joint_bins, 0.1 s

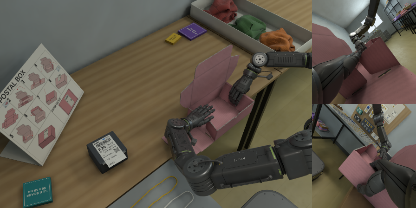R joints 51 42 -68 87 107 -61 -71, 474 -99 27, -3 18 -98, -14 97 18, 33, tips 13 25 103, 17 72 106, 3 69 105, -10 68 102, -23 69 92. L joints 52 48 -78 78 143 -50 -94, 490 128 15, -1 -48 -88, -10 87 -47, 24, tips 42 -88 62, 22 -121 81, 3 -129 86, -15 -123 81, -33 -102 73. Torso joints 696. Base. Camera -7 832 1076, 50 -44 -74, -65 -76 1

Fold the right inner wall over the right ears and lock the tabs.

128 128 128 128 128 127 127 63 128 130 127 128 126 128 128 127 128 128 127 128 128 126 128 128 128 128 128 128 128 128 78 128 128 128 128 128 128 128 128 128 128 128 128 128 128 128 128 128 128 128
